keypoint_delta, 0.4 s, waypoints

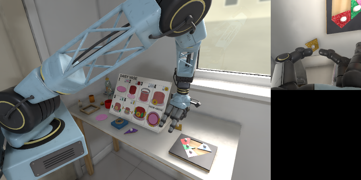R 219 505 722, -5 100 1, -75 -3 -67, 18, tips 0 -22 158, 30 125 157, 0 19 160, -30 124 157. Camera 1326, -2 38 92, 100 6 0

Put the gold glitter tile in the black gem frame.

R502528518494502502489499495t500499500i500499500m500499500r500500500
